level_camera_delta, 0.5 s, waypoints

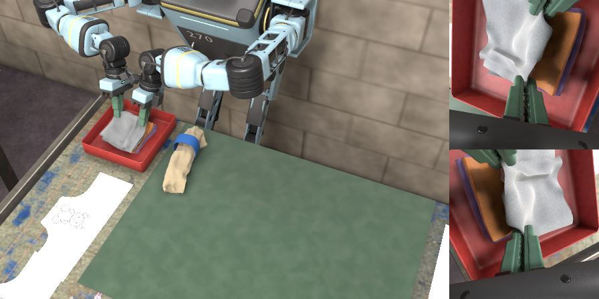R -379 1240 1242, -6 92 -39, -43 -38 -82, 3. L -297 1240 1202, -27 92 -29, 42 38 83, 4. Base. Camera 2158, -3 75 66, 100 3 0

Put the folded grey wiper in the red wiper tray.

R503508505505500497497 L504509505505500498496 B500500500
